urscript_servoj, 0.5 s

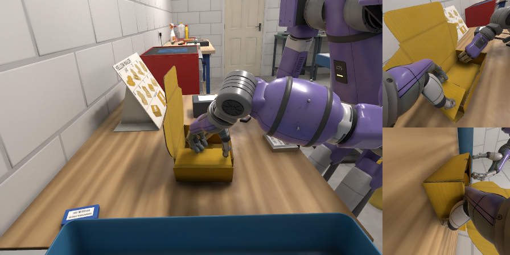R joints 22 15 -20 113 19 -52 -66, 493 -89 822, 68 -22 -70, 28 96 -3, 6, tips 13 33 123, 20 55 124, 4 53 126, -13 53 121. L joints 57 37 -31 92 78 -76 -21, 494 133 899, -22 -20 -96, -61 80 -3, 55, tips 15 -12 124, 21 -82 125, 4 -81 125, -12 -83 121. Torso joints 456. Base. Camera 650 695 1210, -16 -90 -39, -98 19 -4
servoj([0.3926, 0.2608, -0.3524, 1.9698, 0.3244, -0.9028, -1.1515]) # right
rq_move(240) # right
set_thumb([0.013, 0.033, 0.123]) # right
set_index([0.020, 0.055, 0.124]) # right
set_middle([0.004, 0.053, 0.126]) # right
set_ring([-0.013, 0.053, 0.121]) # right
servoj([0.9998, 0.6493, -0.5331, 1.6143, 1.3588, -1.3223, -0.3579]) # left
rq_move(109) # left
set_thumb([0.015, -0.012, 0.124]) # left
set_index([0.021, -0.082, 0.125]) # left
set_middle([0.004, -0.081, 0.125]) # left
set_ring([-0.012, -0.083, 0.121]) # left
set_torso([0.456])
set_base([0.000, 0.000, 0.0000])

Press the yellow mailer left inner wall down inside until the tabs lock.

servoj([0.3790, 0.2747, -0.3561, 1.9470, 0.3345, -0.8446, -1.1759]) # right
rq_move(255) # right
set_thumb([0.016, 0.044, 0.120]) # right
set_index([0.020, 0.055, 0.123]) # right
set_middle([0.004, 0.047, 0.123]) # right
set_ring([-0.013, 0.052, 0.121]) # right
servoj([1.1434, 0.5905, -0.6139, 1.4345, 1.4013, -1.4393, -0.7755]) # left
rq_move(108) # left
set_middle([0.004, -0.082, 0.126]) # left
set_base([0.000, 0.000, -0.0002])
